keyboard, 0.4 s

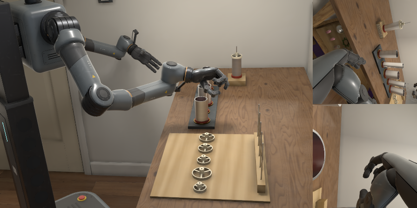R 212 646 1521, 63 52 -58, 77 -33 54, 14, tips 17 25 108, 26 67 109, 6 44 74, -13 40 67. L -87 684 2091, 28 -3 -96, -71 -68 -18, 96, tips 17 13 122, 29 -106 123, 6 -107 125, -18 -107 121. Base. Camera 821, -3 41 91, 100 8 0

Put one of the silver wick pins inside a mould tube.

R> d17 f1 s34 k11 q3 l10 x1
